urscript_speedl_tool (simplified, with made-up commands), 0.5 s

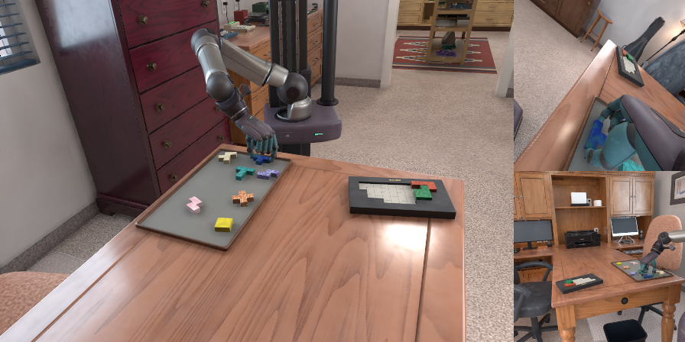R -14 527 1002, 0 100 0, 89 0 -45, 32, tips 15 12 124, 15 76 125, 6 44 67, -10 40 59, -21 39 54. Camera 550, -3 50 87, 100 6 0

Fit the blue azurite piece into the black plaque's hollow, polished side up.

speedl(in_tool([-0.009, 0.130, -0.056, 0.00, 0.00, -0.12]), a=5)
rq_move(209)
set_thumb([0.000, 0.000, 0.000])
set_index([0.000, 0.000, 0.000])
set_middle([0.000, 0.001, -0.008])
set_ring([-0.001, 0.002, -0.005])
set_little([-0.001, 0.002, -0.004])
